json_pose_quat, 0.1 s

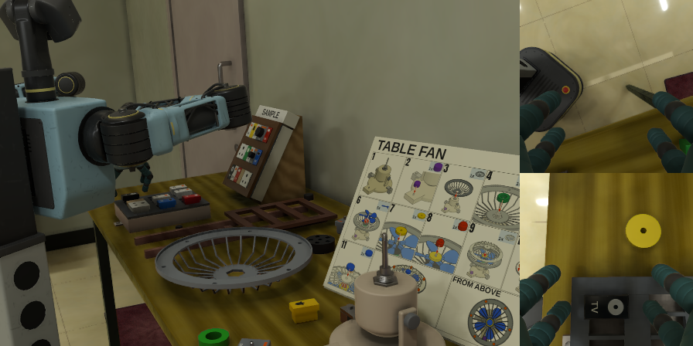R 357 113 82, 24 40 -89, 86 -50 0, 77, tips 19 -47 131, 19 46 131, -19 42 131, -19 -41 131. L 293 313 149, -17 20 -97, 77 64 0, 77, tips 19 47 131, 19 -46 131, -19 -47 131, -19 47 131. Base. Camera -727 -1148 481, 78 58 -23, 59 -81 -6
{"right": {"position": [0.357, 0.113, 0.082], "rotation": [0.117, -0.841, -0.485, -0.208], "gripper": 0.077, "thumb": [0.019, -0.047, 0.131], "index": [0.019, 0.046, 0.131], "middle": [-0.019, 0.042, 0.131], "ring": [-0.019, -0.041, 0.131]}, "left": {"position": [0.293, 0.313, 0.149], "rotation": [0.119, -0.421, -0.898, -0.055], "gripper": 0.077, "thumb": [0.019, 0.047, 0.131], "index": [0.019, -0.046, 0.131], "middle": [-0.019, -0.047, 0.131], "ring": [-0.019, 0.047, 0.131]}, "base": [0.000, 0.000, 0.000]}

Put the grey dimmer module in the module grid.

{"right": {"position": [0.360, 0.097, 0.108], "rotation": [0.127, -0.817, -0.525, -0.201], "index": [0.019, 0.047, 0.131], "middle": [-0.019, 0.046, 0.131], "ring": [-0.019, -0.047, 0.131]}, "left": {"index": [0.019, -0.047, 0.131], "ring": [-0.019, 0.046, 0.131]}}
